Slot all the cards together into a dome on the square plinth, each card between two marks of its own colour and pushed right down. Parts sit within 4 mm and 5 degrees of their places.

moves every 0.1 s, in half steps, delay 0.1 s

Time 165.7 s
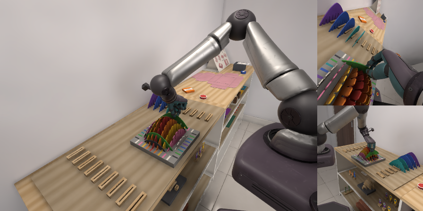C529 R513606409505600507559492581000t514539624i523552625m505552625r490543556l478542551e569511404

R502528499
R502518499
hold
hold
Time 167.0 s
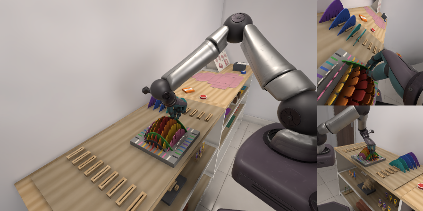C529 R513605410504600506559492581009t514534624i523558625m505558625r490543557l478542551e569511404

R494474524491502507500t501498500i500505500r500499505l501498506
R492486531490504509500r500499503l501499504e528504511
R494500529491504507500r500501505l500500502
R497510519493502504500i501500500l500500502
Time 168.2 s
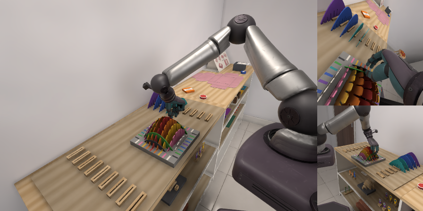C529 R511608415499600500561501579011t514535624i524561625m506561625r490540566l479539560e572514407

Rt500496501
hold
Rt501495502
hold
R504506499501498498500t501495502e499508504
R504490501501494498500t501494502
R507478510501486498500
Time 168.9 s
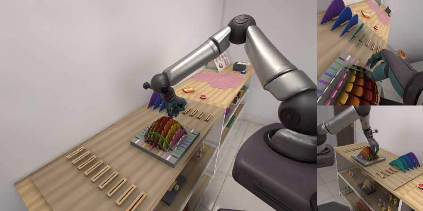C529 R511608415499600500560501580013t515533625i524561625m506561625r490540566l479539560e573514407

R512472528502474499500t501496501
R518472543502462501500t500501499
R521480552504456501500t500503499e562482499
R519486555504454501500
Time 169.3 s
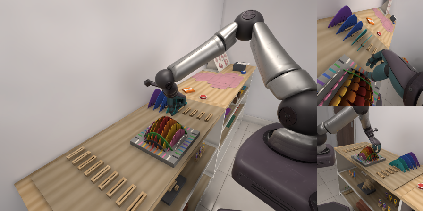C529 R513604422499600501544500590015t516531625i524561625m506561625r490540566l479539560e581510406

R520492557502454499500
R520494557502452501500
R520494557502452501500e570498497
R520494557502452501500e570502497
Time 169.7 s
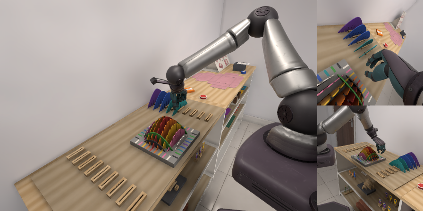C529 R516602433499600502513498599014t515532625i524561625m506561625r490540566l479539560e592508405

R520496557502452501500e570506497
R520498557504452501500e570508497
R520500557504452501500
R520500557502452501500
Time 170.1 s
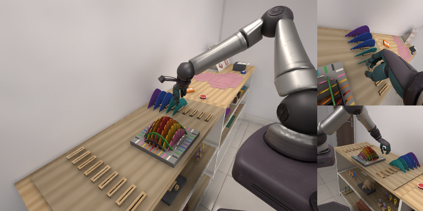C529 R519602442498600503488497599014t515532625i524561625m506561625r490540566l479539560e604509405

R521502559502452501500
R521502559502452501500
R520502557504452501500
R520502557504452501500e553534504
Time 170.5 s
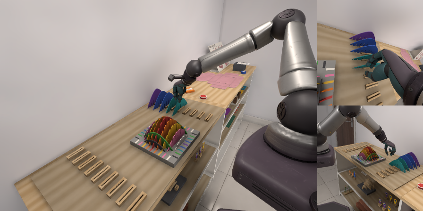C529 R523603453497600503456496590014t515532625i524561625m506561625r490540566l479539560e614512404

R520504557502452501500
R520506557502452501500
R520508557502454501500
R517514553504456501500
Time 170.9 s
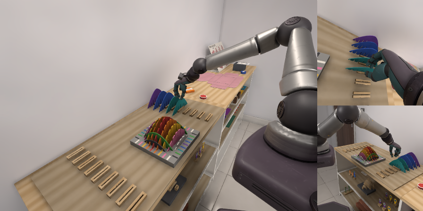C529 R526604463496600503433495574014t515532625i524561625m506561625r490540566l479539560e622520406

R515524548504458501500
R512532536502466501500
R507538519
R504532505502490499500
